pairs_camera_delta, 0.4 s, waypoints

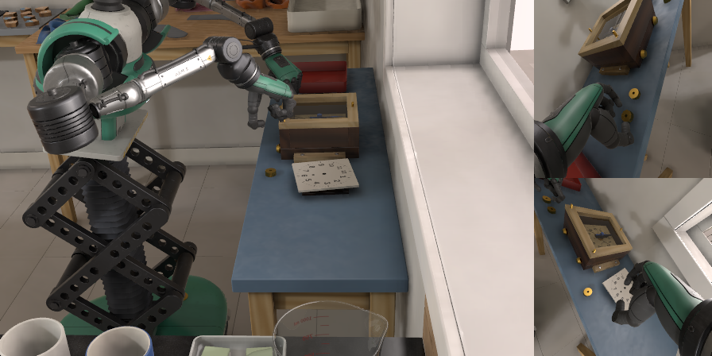R 12 -110 1406, 7 87 48, 86 -30 41, 20, tips 17 23 106, 17 71 108, 6 43 74, -10 40 66, -22 39 60. L 47 -203 1844, 7 88 47, -65 -32 69, 19, tips 17 -23 106, 18 -71 108, 6 -44 66, -10 -42 58, -22 -41 52. Base. Camera 1552, -7 -88 -47

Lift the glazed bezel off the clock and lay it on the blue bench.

R: position x=+63 y=-23 z=+69 rotation rx=+1.0 ry=-26.8 rz=-16.7 grip=-1 index index_x=+0 index_y=+0 index_z=+0 middle middle_x=+0 middle_y=+0 middle_z=+0 ring ring_x=+0 ring_y=+0 ring_z=+0 little little_x=+0 little_y=+0 little_z=+0 | L: position x=-3 y=-47 z=-25 rotation rx=+0.0 ry=-0.1 rz=+0.1 grip=+1 thumb thumb_x=+0 thumb_y=+0 thumb_z=+0 index index_x=+0 index_y=-1 index_z=+0 middle middle_x=+0 middle_y=+0 middle_z=+8 ring ring_x=+0 ring_y=+1 ring_z=+8 little little_x=+1 little_y=+1 little_z=+5 | base forward=+0 left=+0 turn_left=+0.0
